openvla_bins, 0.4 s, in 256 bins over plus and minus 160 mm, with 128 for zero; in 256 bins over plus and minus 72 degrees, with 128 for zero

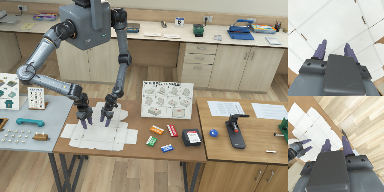R -364 186 1678, 9 83 55, -55 50 -67, 40. L -306 206 2005, -30 88 38, -65 -48 60, 60. Base. Camera 1442, 4 -80 -59

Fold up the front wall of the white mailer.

188 143 117 116 120 105 108 128 128 128 128 128 128 163 128 128 128
